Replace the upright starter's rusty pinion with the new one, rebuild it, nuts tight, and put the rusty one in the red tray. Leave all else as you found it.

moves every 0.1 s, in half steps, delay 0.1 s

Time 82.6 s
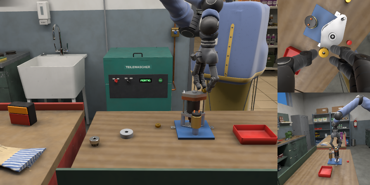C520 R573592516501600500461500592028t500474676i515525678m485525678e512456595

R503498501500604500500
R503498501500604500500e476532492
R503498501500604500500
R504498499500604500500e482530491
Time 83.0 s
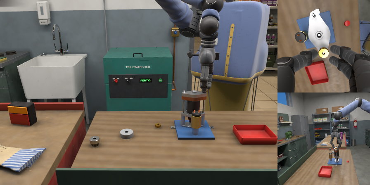C520 R573592516500600500534500594028t500474676i515525678m485525678e507462594

R503498501500602500500
R503498501500598500500e494514494
R503498501502594499500
R506498501502594499500e491518494
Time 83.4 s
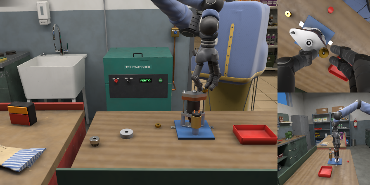C520 R573592516500600500592500538028t500474676i515525678m485525678e504467593

R503500501500596500500
R503498501501598502500
R503498501501598502500e487528492
R504498499500598500500
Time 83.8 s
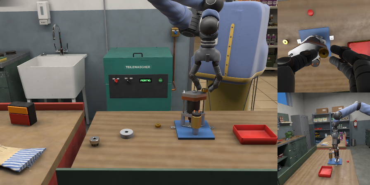C520 R573592516500600500595500470028t500474676i515525678m485525678e501471591

R503498501500600500500e485526496
R503498501500600500500
R503498501500598500500
R503498501500594500500e489524495
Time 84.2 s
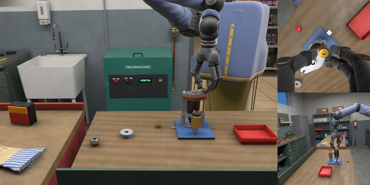C520 R573592516500600500552500415028t500474676i515525678m485525678e499476590

R503498501500564500500
R504498502500526500500
Rt500499500
hold
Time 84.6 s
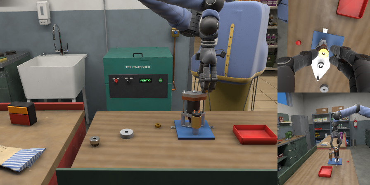C520 R573592516500600500508500400028t500474676i515525678m485525678e497479590

Rt500503500i500497500m500497500
R504502499t500505500i500495500m500496500e503498498
R504506499501498502500i500495500m500496500e509488499
R503506501501496502500t500505500i500495500m500496500e510484501
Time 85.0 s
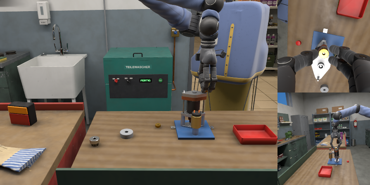C520 R573593516500600500509500400023t500476676i515522678m485522678e497479590

R503502501500496500500t500499500i500495500m500496500e508482504
Rt500499500i500495500m500496500e505488504
R502498499500498500500i500495500m500496500
R503498501500496500500i500500499m500496501
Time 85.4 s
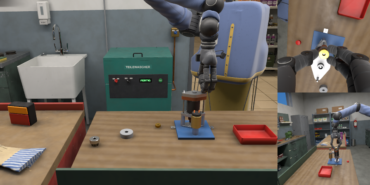C520 R573593516500600500511500401019t500476677i515517678m485518678e500475590

R503498501500494500500m500495500
R503498501500484500500t500501500i500498500m500499500
R503498501500470500500t500509497i500491498m500494497
R504498502498442501500t500517493i500485495m500489495e507488503
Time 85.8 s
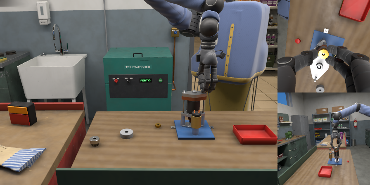C520 R573593516500600501520500402018t500476677i515517678m485516678e500475590

R504498502498416501500t500520492i500484494m500487494
R503496501500402500500t500521491i500484493m500486493e515474504
R503496501500400500500t500522491i500483493m500484493
R503496501500402500500
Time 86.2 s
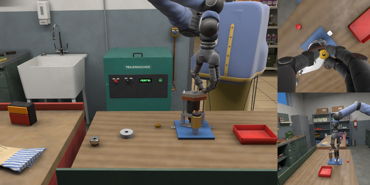C520 R573594516500600500572500430012t500479676i515514678m485514677e502471591

R503496501500404500500e506492501
R504496499500406500500
R504496499498404501500
R504496502498404501500e518478505
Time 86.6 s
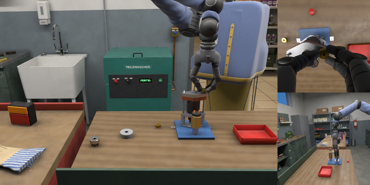C520 R573594516501600500600500493012t500479676i515514678m485514677e504467592

R504496502500402500500
R504496502501400502500e522472504
R503496501500398500500
R504496502498396501500e522472504
